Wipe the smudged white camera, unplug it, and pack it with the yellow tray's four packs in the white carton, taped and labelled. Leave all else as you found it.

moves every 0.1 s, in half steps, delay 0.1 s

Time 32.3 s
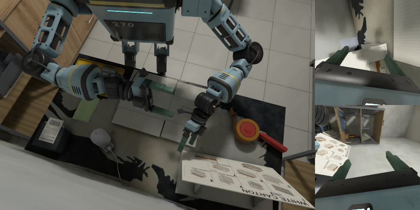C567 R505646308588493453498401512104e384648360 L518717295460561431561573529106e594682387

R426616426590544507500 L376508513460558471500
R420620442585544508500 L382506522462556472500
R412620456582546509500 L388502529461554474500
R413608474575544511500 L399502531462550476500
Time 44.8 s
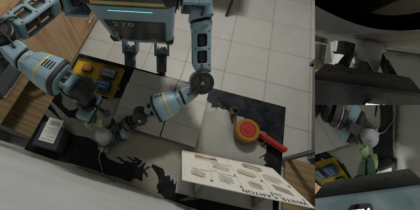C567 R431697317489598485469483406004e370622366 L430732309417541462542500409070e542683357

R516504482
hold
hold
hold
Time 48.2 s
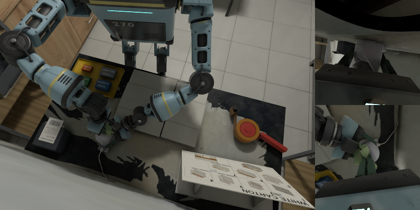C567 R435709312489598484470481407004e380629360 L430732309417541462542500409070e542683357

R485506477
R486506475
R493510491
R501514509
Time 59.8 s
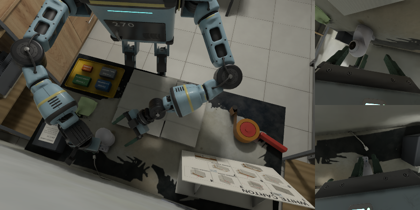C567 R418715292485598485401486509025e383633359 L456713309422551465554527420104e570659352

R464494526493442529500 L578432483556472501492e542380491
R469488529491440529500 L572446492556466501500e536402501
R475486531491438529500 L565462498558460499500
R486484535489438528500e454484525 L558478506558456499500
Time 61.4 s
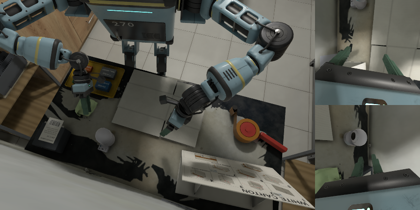C567 R420694327503564423503423436025e350626381 L506693314460591490536525590096e590627361

L551490514533440487500
L533492509521460491500
L512498503509486495500
L502500501503498499500
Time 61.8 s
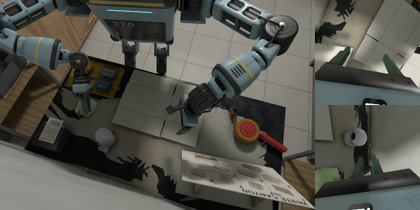C567 R420694327503564423503423436025e350626381 L516691317471596498497501600096e592623363

hold
hold
B498502499
B496505496
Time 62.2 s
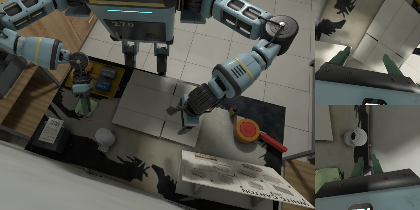C567 R420694327503564423503423436025e350626381 L516691317471596499497500600096e592623363

B493510492
B489515489
B485519486
B483522483
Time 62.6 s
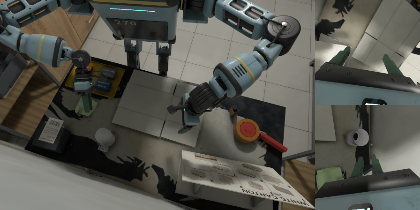C567 R422694331501564423501423436025e353626386 L517691318471596500499500600096e594623363

B481526481
B479529479
B477532476
B475534475
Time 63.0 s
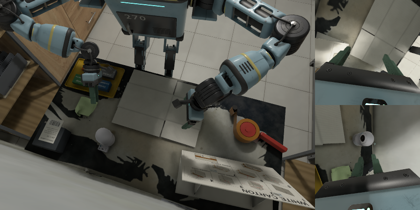C567 R428694341497564423497423436025e362626401 L522691323471596501505500600096e602623363

B473536474
B473537473
B473537472
B473537472
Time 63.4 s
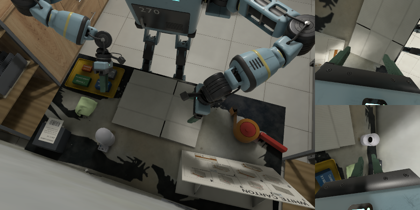C567 R438694357490564424491423436025e380626424 L531691330471596504514500599096e614623363

B473537472
B474536473
B475534475
B477531477
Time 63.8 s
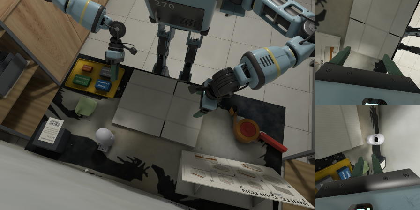C567 R447694369484564425487423437025e392626438 L537691335472596506521500598096e622623361

B479529479
B481526480
B483522483
B486518486
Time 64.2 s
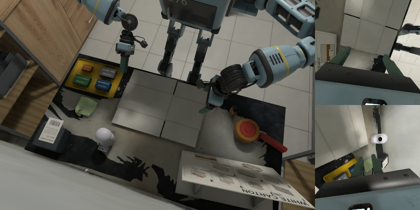C567 R457694380478564427482423438025e408626454 L545691339472596508529500596096e632623359

B490514490
R498502499 B493510493
B496505496
hold
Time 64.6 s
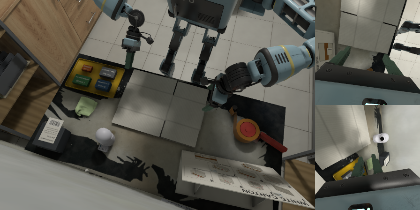C567 R461694383476564427480423439025e413626458 L548691341472596509531500595096e634623359

hold
hold
hold
hold
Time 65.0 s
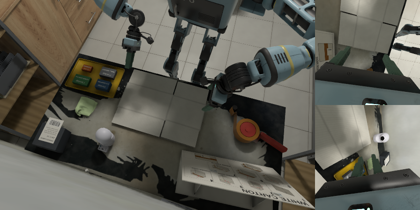C567 R461694384476564427480423439025e413627459 L547691341473596509531500595096e634623359

hold
hold
R524540527 L459526512
R549580556 L420552522
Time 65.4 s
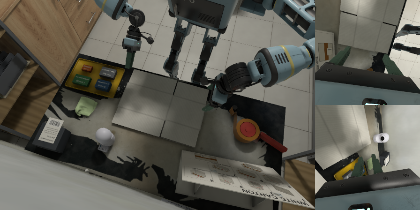C567 R461694384476564427480423439025e414627459 L547691341473596509531500595096e634623359

R558596566e521586457 L404564526e408520472
R559592564e530590456 L404560526e405518480
R560590565e536598463 L407560528e405526486
R556584561e539594472 L410560527e404532492
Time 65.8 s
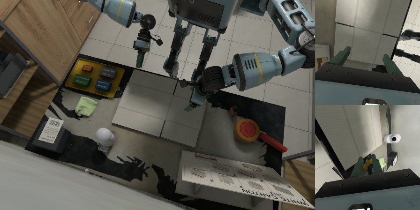C567 R475716399476564427480424439025e420650448 L525705347473596510532499595096e610629352

R533552537 L408560526e399536499
R510518513 L405560527e403540507
L405560527e400544514
L413556524e410542520
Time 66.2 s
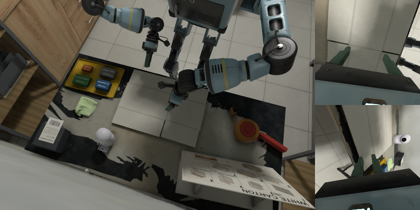C567 R481725406476564427480423439025e424658447 L505718353473596510531499595096e588637353

L447536515
hold
L501498498
hold
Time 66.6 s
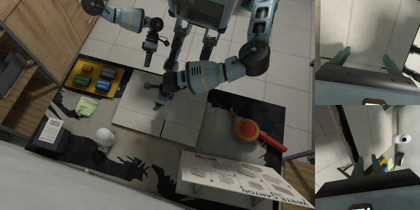C567 R480725405476564427480423439025e424657447 L495725356473596510531499595096e580641355

R499504497 L500506500
R497532490498498499500e499528519 L495540502498498499500
R500558483e500552532 L491570505
R498554488e502548529 L491564505
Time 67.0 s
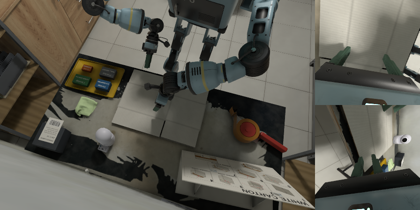C567 R481728404477564427480423439025e424660448 L495728356473596509531500595096e579643356

R499532497e501530520 L497536501
R500516500e500514511 L500516500499500502500
hold
hold
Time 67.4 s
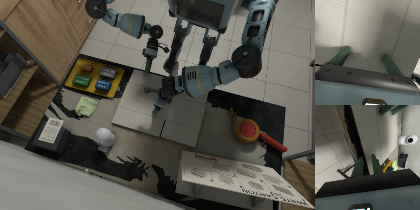C567 R480735403476563426481423440024e424667453 L494736357473596509531500595096e577649358

hold
R498504493e496502505
R497504486503498499503e496504509
R495504481e496504509
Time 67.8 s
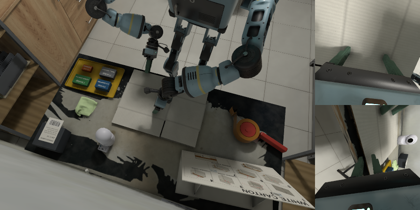C567 R480735403477564427481423439026e424668454 L494736357473596509531500595096e577649358

R492502477498500499500e499506508
R492490477490502503500
R495478485485500505500
R498472488478500506500
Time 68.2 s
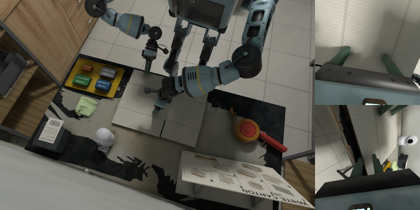C567 R479734400476562425481421441028e423669455 L494736357473596509530499595096e577649357

R496474488476500508500
R495482481476500508500
R493488474478500506497e506516507
R493500469486500503500e504518512 L503514503
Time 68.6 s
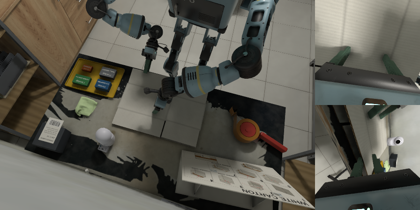C567 R478730398474548416486412454028e424672457 L494736356472596509530500595096e577649357

R491508468e504510506
R493506480
R498498488
R499498491497500501475
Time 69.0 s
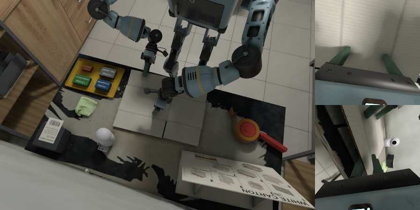C567 R477731394473545415486410458025e425673458 L494736356472596509530500595096e577649357

hold
R500496494
hold
hold
